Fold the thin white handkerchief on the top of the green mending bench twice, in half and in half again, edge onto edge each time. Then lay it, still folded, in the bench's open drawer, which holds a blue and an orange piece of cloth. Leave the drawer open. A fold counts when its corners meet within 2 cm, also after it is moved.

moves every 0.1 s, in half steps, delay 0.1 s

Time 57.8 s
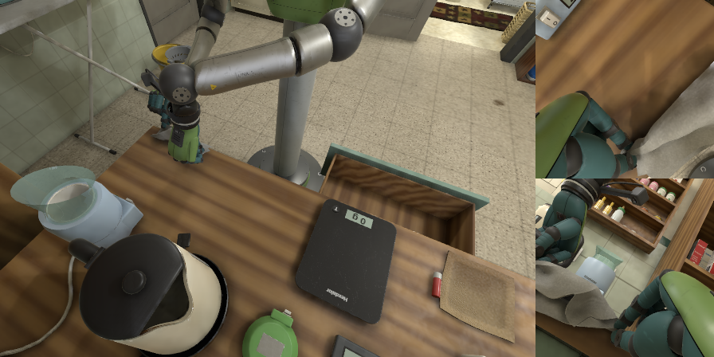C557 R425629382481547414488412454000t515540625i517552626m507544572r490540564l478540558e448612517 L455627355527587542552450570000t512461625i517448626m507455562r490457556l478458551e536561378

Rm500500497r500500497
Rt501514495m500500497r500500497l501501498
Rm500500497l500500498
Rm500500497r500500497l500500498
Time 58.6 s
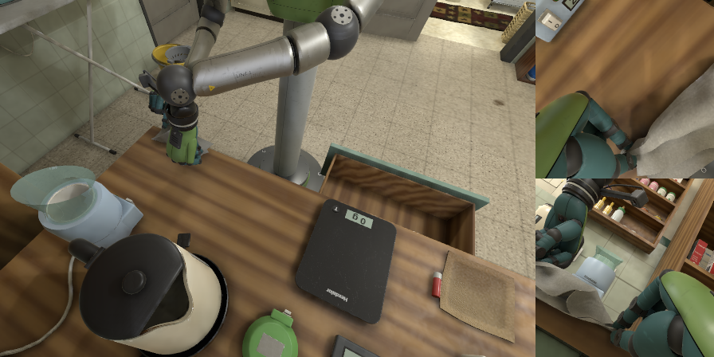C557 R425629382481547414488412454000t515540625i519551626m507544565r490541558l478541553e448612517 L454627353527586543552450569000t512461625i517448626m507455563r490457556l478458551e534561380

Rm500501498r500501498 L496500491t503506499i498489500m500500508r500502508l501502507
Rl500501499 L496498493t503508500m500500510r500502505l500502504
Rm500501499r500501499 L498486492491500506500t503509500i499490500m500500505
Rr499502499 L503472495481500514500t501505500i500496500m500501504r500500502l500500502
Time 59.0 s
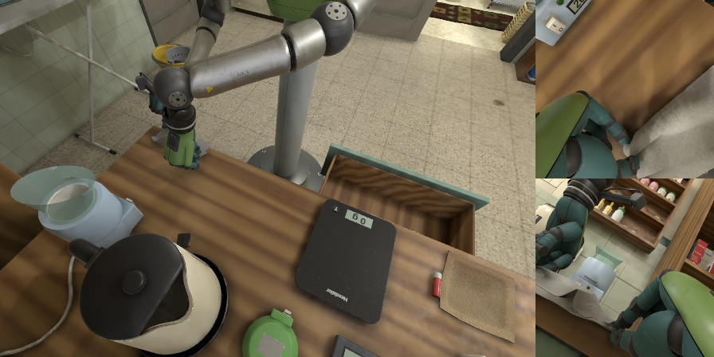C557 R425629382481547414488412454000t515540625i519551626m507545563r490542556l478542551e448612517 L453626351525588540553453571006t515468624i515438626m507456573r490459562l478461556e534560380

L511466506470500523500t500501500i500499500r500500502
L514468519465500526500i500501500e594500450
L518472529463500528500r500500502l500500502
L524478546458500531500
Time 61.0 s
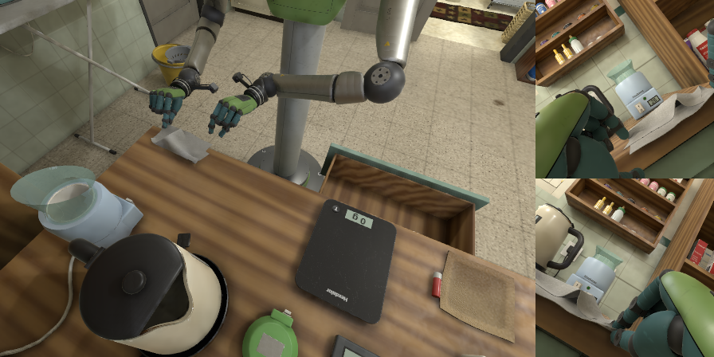C557 R425629382481547414488412454000t515540625i519551626m507545563r489543556l478542551e448612517 L465628375449560439536580548022t515479624i515428625m507457575r490459566l478461560e570589379

L488514472477498517500e480510512
L487512466484500512500
L484506463493502506500
L485502468498500502500
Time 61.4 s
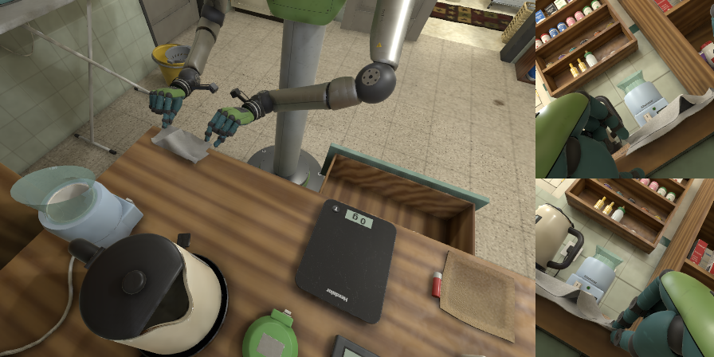C557 R425629382481547414488412454000t515540625i519551626m507545563r489543556l478542551e448612517 L461630368444548432529588538022t515479624i515428625m507457575r490459566l478461560e567590381

L489500478t500496500i500503500
L494500489t500494500i500505500
Lt500494500i500505500
L500498502t500495500i500506500
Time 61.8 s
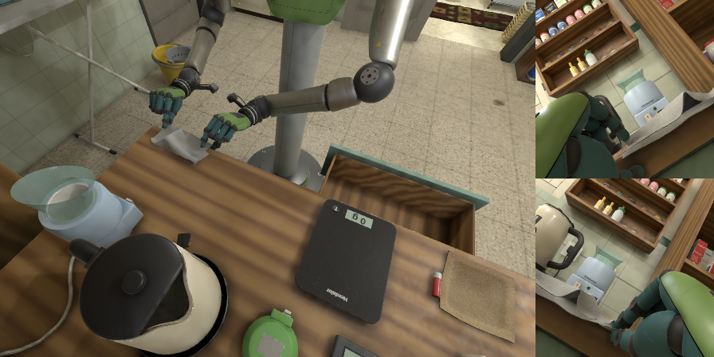C557 R425629382481547414488412454000t515540625i519551626m507545563r489543556l478542551e448612517 L460630365444547432528588538015t515474624i515432626m507457575r490459566l478461560e566590381

Lt500496500i500506500
L502498502t500496500i501506500
L501498504t500496500i501506500
Lt500496500i501506500
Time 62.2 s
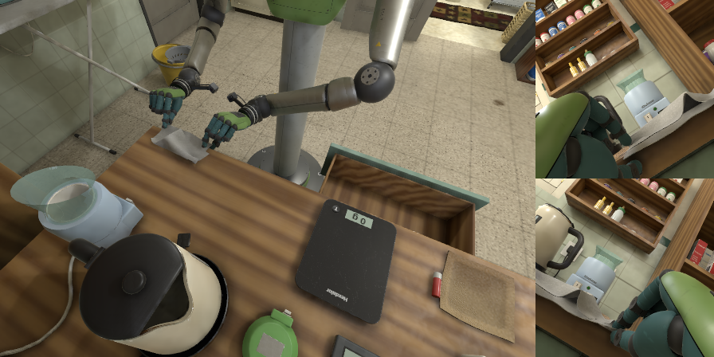C557 R425629382481547414488412454000t515540625i519551626m507545563r489543556l478542551e448612517 L460630366444548432528588538007t515469624i516438626m507457575r490459566l478461560e566590381

L500498502t500496500i501506500
Lt499496500i500506500
L502498502t499495500i500506500
Lt500495500i501506500
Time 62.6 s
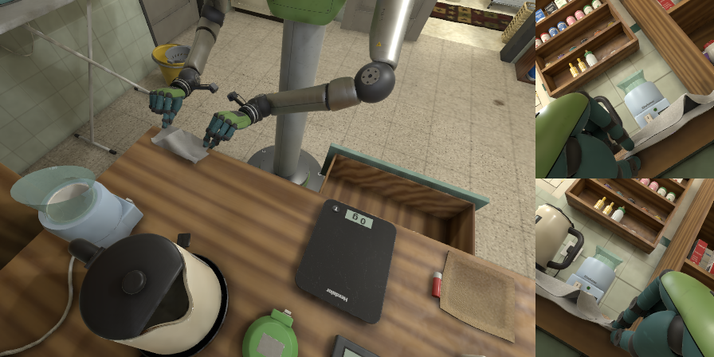C557 R425629382481547414488412454000t515540625i519551626m507545563r489543556l478542551e448612517 L460630366444548432528588538000t515465624i516445626m507457575r490459566l478461560e566590381

L500500500t500495500i501506499
Lt500495500i501507498
Lt500495500i500502499
Lt500493499
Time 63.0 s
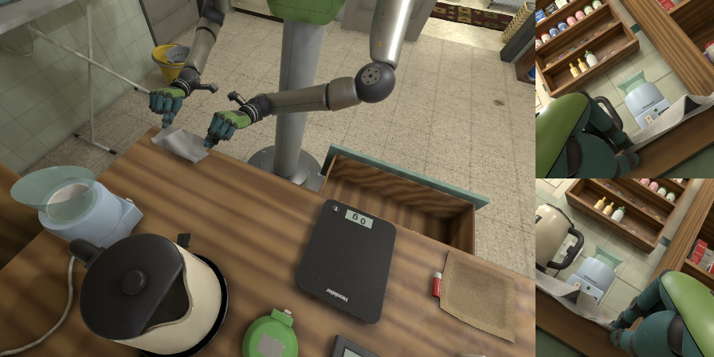C557 R425629382481547414488412454000t515540625i519551626m507545563r489543556l478542551e448612517 L460629366444547432528588538000t515461625i516447626m507457575r490459566l478461560e566590381

Lt500492499
Lt500494499i500503499
Lt501492497i501508498m500500499l501500499
Lt501487495i502513496m500500497r500500497l501500497
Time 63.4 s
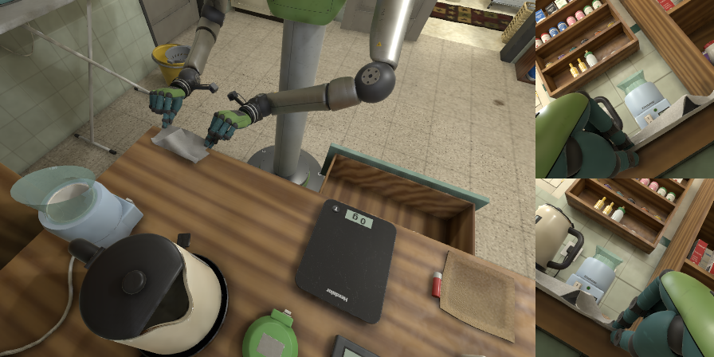C557 R425629382481547414488412454000t515540625i519551626m507545563r489543556l478542551e448612517 L460629366444548432528588538000t514460626i516447626m507457574r490459566l478461560e566590381

R500496500 L500496498t502485494i503515494
R500484500504500499500 L500486500502500498500m500500497r500500497
R500472500508500498500 L498474500505500495500t501488496i502511496m500500497r500500497l501500498e503480483
R498460500510500498500 L496460501511500494500t500491497i500509497m500500497l500500498e505472476
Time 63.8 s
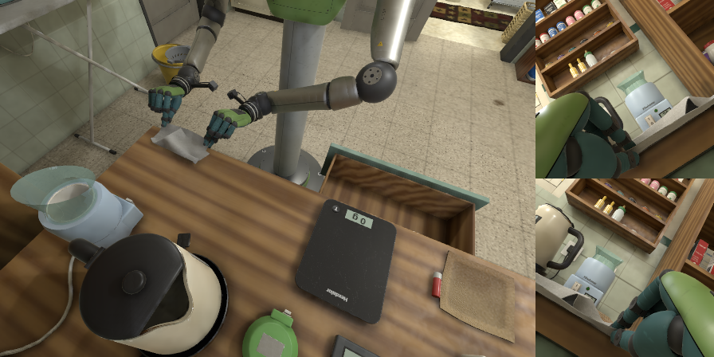C557 R425626382481550415487413452000t515540625i519551626m507545563r489543556l478542551e449613517 L460627366445550433530587540000t516460625i518447626m507457571r490460562l479460556e567588379

R492448493513500495500 L491450496514500491500m500500497r500500497l500500498e507466476
R485434485521500494500 L481436486519500486500m500500497r500499498l500499498e502458471
R477430478527500494500 L473430479523500483500e496450470
R474428475529500494500 L473428477523502483500t501489497i502509497m500499498e492444471
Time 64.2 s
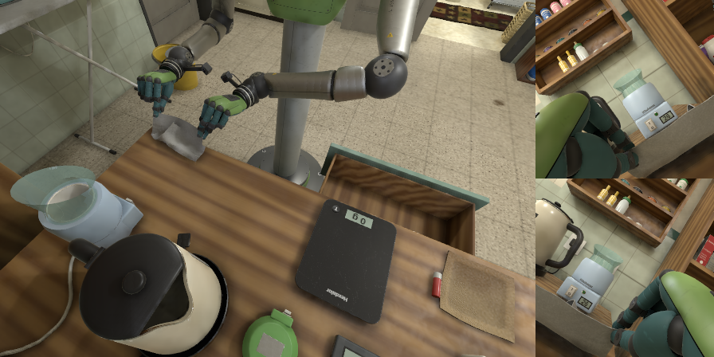C557 R422613380484563424484422440000t515541625i519551626m507545563r489543556l478542551e458618510 L457614363451564441538577551000t515461625i516448626m507457567r490459560l479460554e567579373

R472430475529500492500 L470428476523502483500i502510497r499499499e486442472
R470434474529500492500i500487495 L468430474523500483500m500499499l500500499e479440478
R465434471529498492500 L464432473523500483500t501489496i501511496m500500499r499499498e472438481
R463438469531498491500 L461438471525500482500t501488496l500499499e468438486
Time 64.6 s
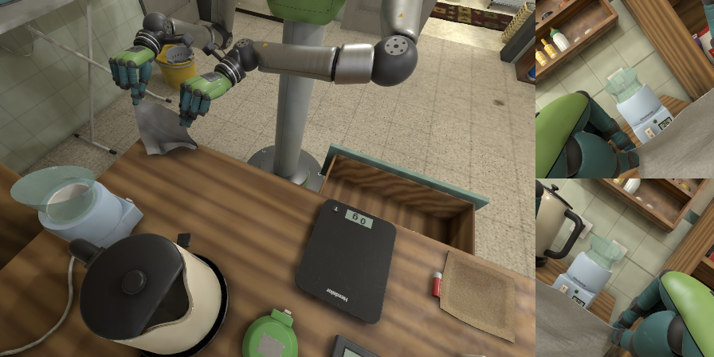C557 R415598374488578439480438425000t514541625i517551626m507545563r489543556l478542551e452620489 L450600358460579453547561563000t515461626i517449626m507456566r490458559l478459553e563566368

R458440468531500493500 L458438468525500482500m500500498l500499499e463438489
R456444466531500493500 L456442466525500482500t501484496i502511496r500499499l500499499e458440497
R458448466529500494500 L457446468523500483500t501483495i502512495r500499498l500500499e455444501
R463456471525500493500 L462454473519500486500t502481495i503513495m500499499e458452505
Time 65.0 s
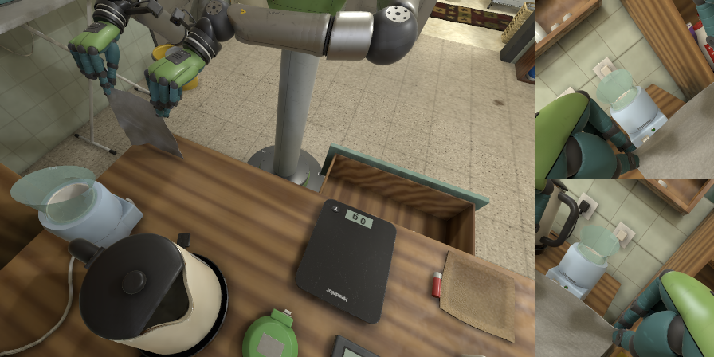C557 R406586368493590458476458413000t513541625i517551626m507545563r489543556l478542551e433610468 L441588351472591469554542573000t514462626i517451625m507456564r490457557l478458552e553553367

R471464478519500494500 L469464480516500490500t502481494i502513495
R478474482514500497500 L478474484513500493500
R485482487510500498500 L485482489507500494500
L495492495
